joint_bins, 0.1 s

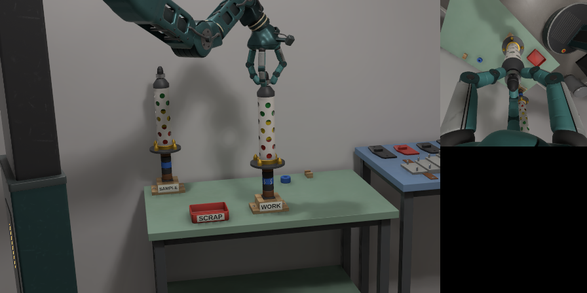R joints -37 54 60 -25 -84 -143, 588 326 394, -1 0 -100, -100 8 1, 31, tips 0 -25 151, 20 12 151, -20 12 152. Torso joints 802. Base. Camera -251 -1392 721, 36 90 -26, 92 -38 -4

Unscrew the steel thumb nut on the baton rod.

126 137 108 116 120 159 47 128 129 128 127 127 129 129 127 128 128 128 128 128
